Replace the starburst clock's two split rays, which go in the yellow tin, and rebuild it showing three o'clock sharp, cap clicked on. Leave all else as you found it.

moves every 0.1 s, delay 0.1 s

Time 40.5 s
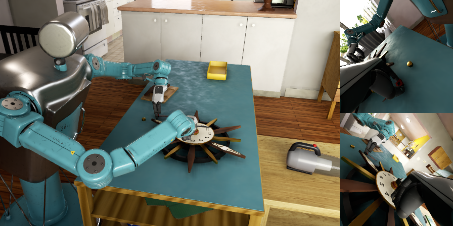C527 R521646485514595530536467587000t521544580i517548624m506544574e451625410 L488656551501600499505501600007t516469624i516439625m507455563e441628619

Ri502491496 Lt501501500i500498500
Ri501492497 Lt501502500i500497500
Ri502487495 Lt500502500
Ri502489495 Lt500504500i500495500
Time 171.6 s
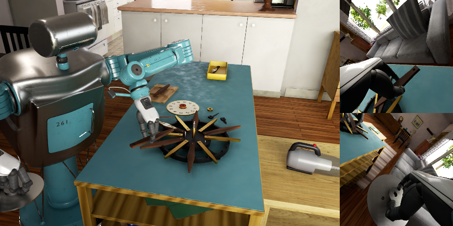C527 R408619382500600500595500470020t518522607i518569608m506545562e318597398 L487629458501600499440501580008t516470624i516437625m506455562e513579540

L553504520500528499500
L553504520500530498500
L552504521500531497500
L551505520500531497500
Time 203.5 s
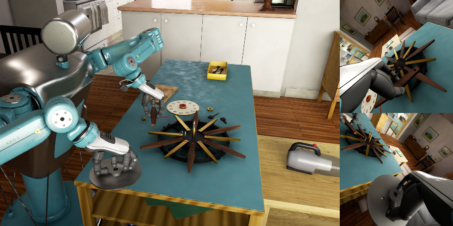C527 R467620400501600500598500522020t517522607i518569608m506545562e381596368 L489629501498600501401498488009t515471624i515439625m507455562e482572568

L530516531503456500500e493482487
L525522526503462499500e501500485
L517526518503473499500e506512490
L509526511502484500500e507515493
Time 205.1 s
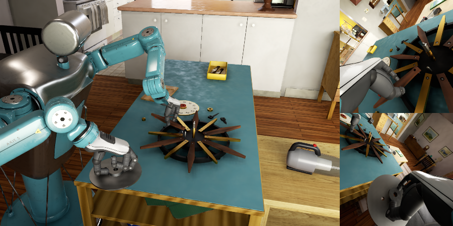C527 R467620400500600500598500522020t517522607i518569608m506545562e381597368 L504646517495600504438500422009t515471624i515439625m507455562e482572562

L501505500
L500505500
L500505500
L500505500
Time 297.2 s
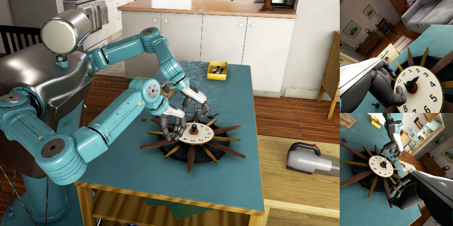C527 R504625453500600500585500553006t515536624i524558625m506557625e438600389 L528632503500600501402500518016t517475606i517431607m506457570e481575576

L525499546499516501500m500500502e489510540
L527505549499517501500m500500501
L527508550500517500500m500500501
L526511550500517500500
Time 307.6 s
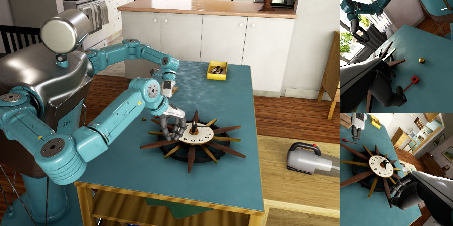C527 R504625453500600500585500553006t515536624i524558625m506557625e438600389 L498651550500600500505500600017t518475606i517431608m506457574e452599624

hold
hold
L495502500500499500500
L488505501500498500500
L481509503500495500500
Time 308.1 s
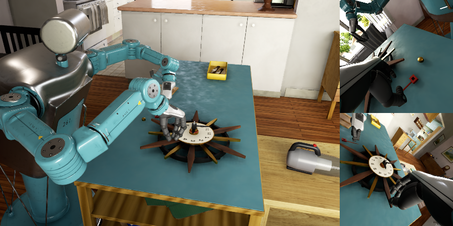C527 R504625453500600500585500553006t515536624i524558625m506557625e438600389 L497652550500600501505499600017t518475606i517431608m506457574e452599625

L479512503500494500500
L484515502499495501500
L492516500t500497500i500503500
L498515500500499500500t500495500i500505500
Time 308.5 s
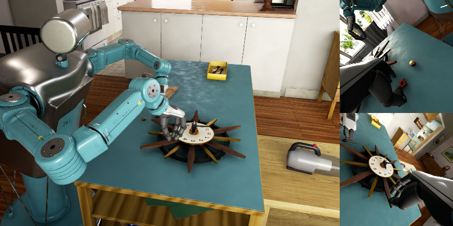C527 R503625453500600500585500553006t515536624i524558625m506557625e438600389 L489657551500600500498500600017t518475606i517431608m506457574e445600628

L500512500
L500507500i501505500
Lt500498500i501505500
hold
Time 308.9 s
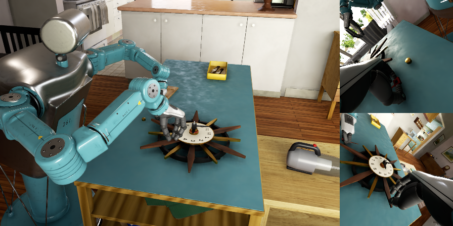C527 R504625453500600500585500553006t515536624i524558625m506557625e438600389 L489661551500600500497500600010t518471606i518436607m506457574e445601628

Lt500498500i500504501
Lt500501499i500501499
L500502501t500498499i500502499m500500498
Lt501496498i501504498m500500497
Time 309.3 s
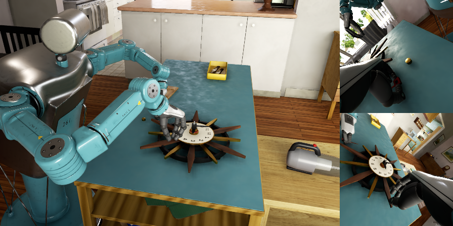C527 R504625453500600500585500553006t515536624i524558625m506557625e438600389 L489661551500600500497500600008t517471606i518439607m506457574e445601628

L500499501m500500497
L500494501t501495498i501506498m500500497
L501487500t500495498m500500497
L501481499m500500497
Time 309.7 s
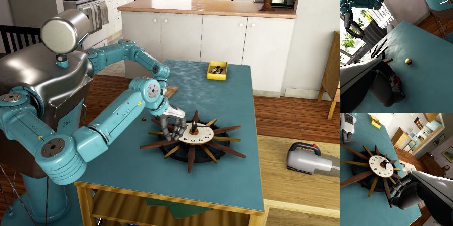C527 R504625453500600500585500553006t515536624i524558625m506557625e438600389 L489660551500600500497500600006t518469606i518439607m507456570e445601629

L504475495m500500497
L509468488500501500500
L515464480500502500500m500500497e524490487
L521464472500503500500
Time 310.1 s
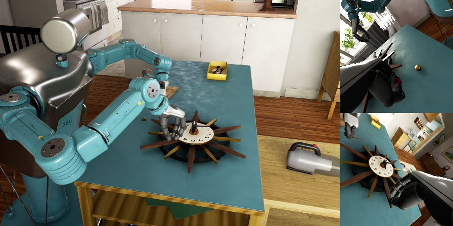C527 R504625453500600500585500553006t515536624i524558625m506557625e438600389 L491648548500600500498500600006t518469606i518439608m507456567e447599627

L527468466500503500500m500500497
L529473462500504500500
L531479460500504500500
L532483458500504500500i501507497m500499499
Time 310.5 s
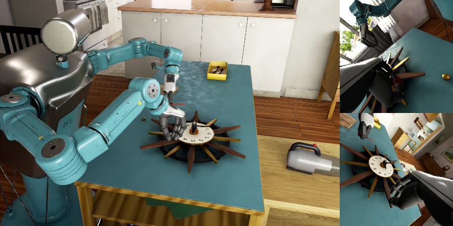C527 R504625453500600500585500553006t515536624i524558625m506557625e438600389 L502635533500600500503500600006t518469606i518439608m507456564e463595616

L532487457500504500500e533491456
L532490457500504499500e530491452
L532494458500504499500e526495450
L531498459499504499500e522499450
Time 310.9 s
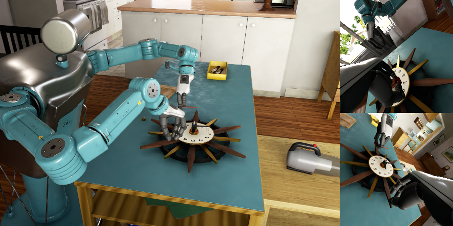C527 R504625453500600500585500553006t515536624i524558625m506557625e438600389 L516630515499600501509500600006t518469606i518439608m507455563e477591597

L528503464499503499500
L523508471500502499500
L515512481
L508514490500501499500
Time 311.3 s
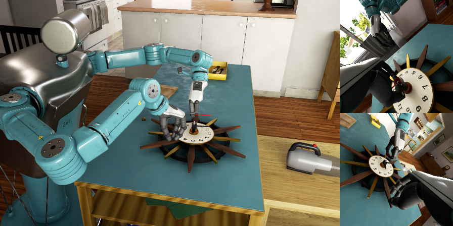C527 R504625453500600500585500553006t515536624i524558625m506557625e438600389 L526632501499600500514500599006t518469606i518439608m507455563e485591577

L503511497
hold
hold
hold
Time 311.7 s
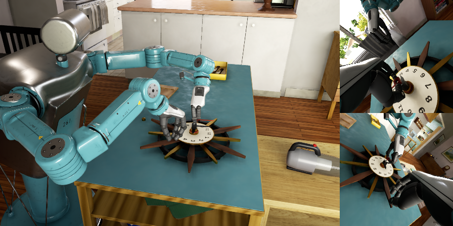C527 R504625453500600500585500553006t515536624i524558625m506557625e438600389 L527635499500600500514500599006t518469606i518439608m507455563e486594573

L500501500t499493496i502510495
L500503500500500501500t499491495i502511494
L500504500t500490495i503512494
L500504500i502512494
L500505500
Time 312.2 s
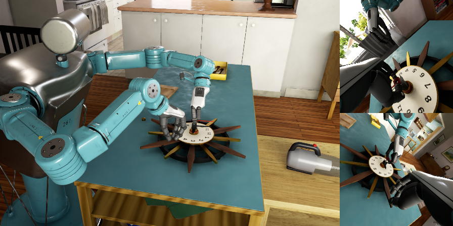C527 R504625453500600500585500553006t515536624i524558625m506557625e438600389 L527636499499600500514500599006t518469606i518439608m507455563e486594573

L500506500
L500506500
L500506500
L500506500
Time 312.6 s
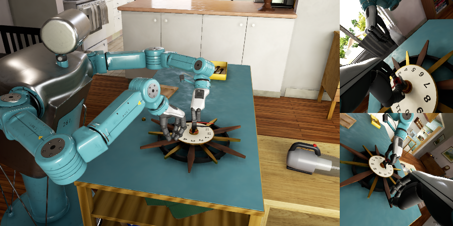C527 R504625453500600500585500553006t515536624i524558625m506557625e438600389 L527638499499600500514500599006t518469607i518439608m507455563e486595573

L501506500
L501506500
L500506500
L500506500
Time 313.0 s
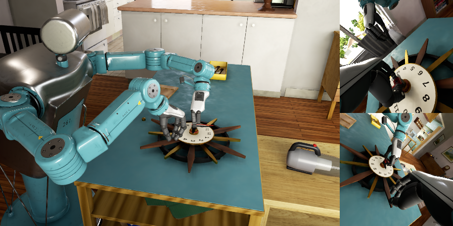C527 R503625453500600500585500553006t515536624i524558625m506557625e438600389 L527640499499600500514500599006t518469607i518439608m507455563e486597573

L500507500
L500508500
L500500500
hold
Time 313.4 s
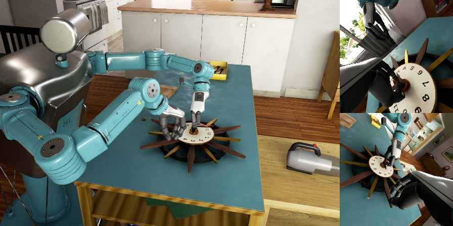C527 R503625454500600500585500553006t515536624i524558625m506557625e438600389 L527641499500600500514500599006t518469606i518439608m507455563e486597573

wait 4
Lt500495498i501507497
L500500500t500500499i500501500
L500499500t500501500i500499500
L500498500
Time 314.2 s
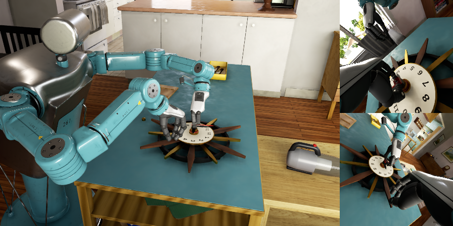C527 R504625453500600500585500553006t515536624i524558625m506557625e438600389 L527641499499600500514500599007t518469606i518439608m507455563e486597573

L500492500t500501500i500499500
L500486500t500502500i500499500
L498481501t499505500i499494499m500501503
L495480504500501500500m500500506
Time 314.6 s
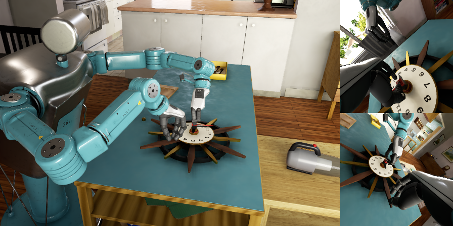C527 R504625453500600500585500553006t515536624i524558625m506557625e438600389 L527637499499600500514500599009t518471606i518437608m507455563e486596573

L485484513500502500500m500502507
L474489523500503500500m500500506e491494535
L465495530500503500500m500500505e486497545
L461501533500503501500e482501547
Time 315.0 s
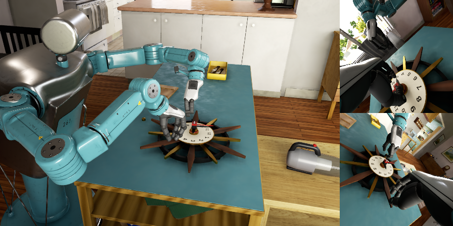C527 R504625453500600500585500553006t515536624i524558625m506557625e438600389 L520630506500600500517500598015t517475607i517432607m507457571e484593581

L459505534500504501500m500500503e478504547
L459508535500504501500
L459511534500504501500
L460514534500504501500
